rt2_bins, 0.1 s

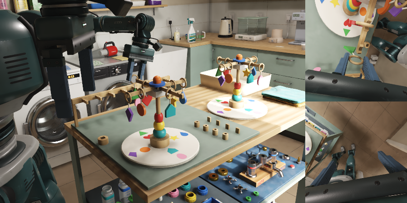R 339 -271 1237, 0 0 -100, 0 -100 0, 110. L 341 347 1095, -22 -18 -96, -74 -61 29, 37. Base. Camera 489 -680 1372, -8 94 -34, 100 6 -5

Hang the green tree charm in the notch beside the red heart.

0 128 128 128 128 128 128 0 131 124 128 128 128 128 184 128 128 128
